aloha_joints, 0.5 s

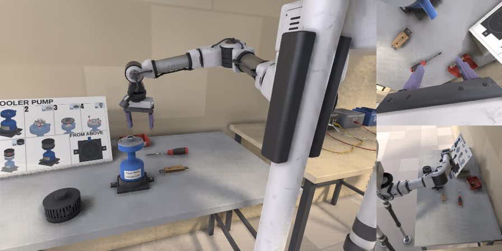R joints 11 107 -103 95 -86 81 111, 728 287 175, 21 -10 -97, 47 88 1, 78. Torso joints 687. Base. Camera -93 407 441, 88 -36 -31, -36 -93 4
[0.190, 1.872, -1.793, 1.652, -1.507, 1.406, 1.931, 0.71, 0.687, 0.000, 0.000, 0.000]

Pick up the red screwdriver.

[0.497, 1.790, -1.912, 1.809, -1.991, 0.793, 1.062, 0.73, 0.687, 0.000, 0.000, 0.000]
